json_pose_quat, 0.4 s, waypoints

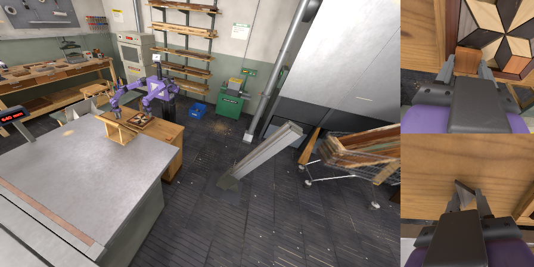R 590 -278 26, 0 0 -100, -28 96 0, 37. L 441 66 75, 0 0 -100, 0 -100 0, 53. Base. Camera 1637 1173 1115, -73 -24 -64, -39 92 10
{"right": {"position": [0.590, -0.278, 0.026], "rotation": [0.001, -0.143, 0.990, -0.001], "gripper": 0.037}, "left": {"position": [0.441, 0.066, 0.075], "rotation": [0.001, -1.000, 0.000, 0.000], "gripper": 0.053}, "base": [0.000, 0.000, 0.000]}

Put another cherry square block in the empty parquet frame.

{"right": {"position": [0.590, -0.278, 0.027], "rotation": [0.001, -0.138, 0.990, -0.001], "gripper": 0.027}, "left": {"position": [0.440, 0.066, 0.058], "gripper": 0.043}}
